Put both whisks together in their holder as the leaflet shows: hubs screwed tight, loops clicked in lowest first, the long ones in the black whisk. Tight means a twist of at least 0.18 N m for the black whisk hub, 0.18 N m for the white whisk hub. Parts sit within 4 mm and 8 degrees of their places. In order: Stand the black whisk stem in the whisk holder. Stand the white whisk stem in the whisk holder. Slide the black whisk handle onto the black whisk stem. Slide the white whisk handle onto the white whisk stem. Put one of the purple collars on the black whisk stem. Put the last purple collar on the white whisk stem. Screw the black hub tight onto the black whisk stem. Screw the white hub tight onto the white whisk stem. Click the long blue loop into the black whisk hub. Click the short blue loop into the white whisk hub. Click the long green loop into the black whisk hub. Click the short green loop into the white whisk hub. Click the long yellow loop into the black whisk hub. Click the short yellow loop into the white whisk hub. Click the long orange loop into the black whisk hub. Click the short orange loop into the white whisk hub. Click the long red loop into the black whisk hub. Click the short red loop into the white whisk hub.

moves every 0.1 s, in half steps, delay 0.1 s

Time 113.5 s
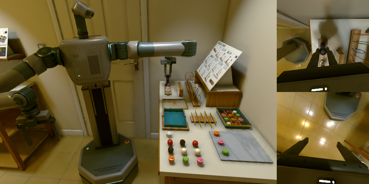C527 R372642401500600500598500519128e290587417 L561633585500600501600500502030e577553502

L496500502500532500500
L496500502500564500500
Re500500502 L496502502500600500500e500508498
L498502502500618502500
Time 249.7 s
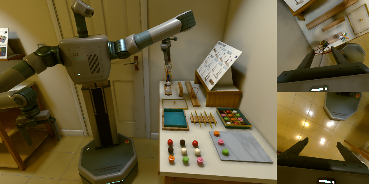C527 R372642401500600500598500519128e290586418 L561602585513599505457510410073e569514502

hold
hold
hold
L500502500
L502508500500502500500
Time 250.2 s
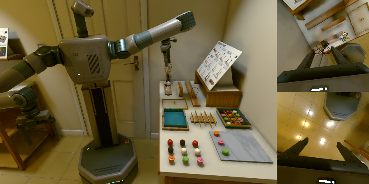C527 R372642401500600500598500519128e290586418 L561603585513599505457510410073e570514502

L500512500
L500516502
L498510502
L498506502
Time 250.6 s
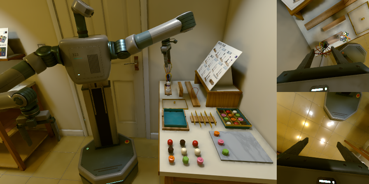C527 R372642401500600500598500519128e290586418 L561606585513599505456510411073e570515503

hold
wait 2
L498506502
L498516502
L498524502
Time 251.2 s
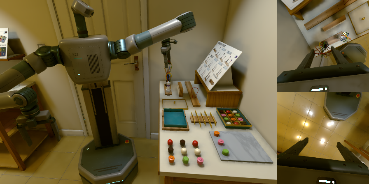C527 R372642401500600500598500519128e290586418 L561607585513599505457511411073e570515503

L498522502
L498522502
L498520500498500500500
L500508500
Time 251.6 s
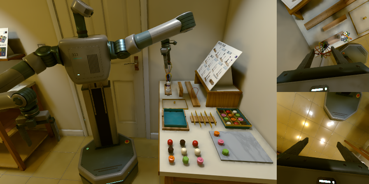C527 R372642401500600500598500519128e290586418 L561608585514599506457512411073e570515503

L500498500
L500490500
L498484500
L496482500
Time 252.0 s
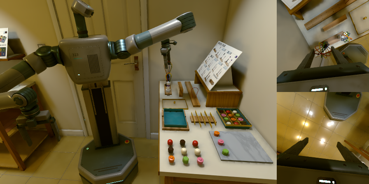C527 R372642401500600500598500519128e290586418 L561608585514599506457512411073e570515503

L496488500
hold
hold
L498498500
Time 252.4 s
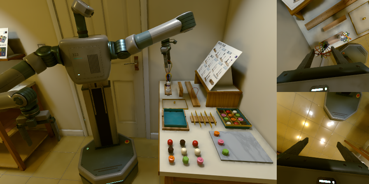C527 R372642401500600500598500519128e290586418 L561606585514599506457512411073e570515503

L498500500
L498506500
L496514500
L496514500
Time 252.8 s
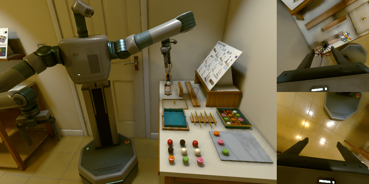C527 R372642401500600500598500519128e290586418 L561607585514599506457512411073e570515503

L496508500498500502510
L498500500496500502509
L498496502
L494476502498500500500
